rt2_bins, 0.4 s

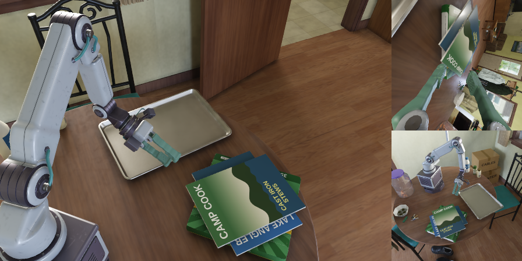R 335 -146 137, -4 -82 -58, -16 -56 81, 44. Camera -158 -398 862, 63 23 -75, 34 -94 0

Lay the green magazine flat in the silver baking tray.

0 121 112 84 115 149 124 143
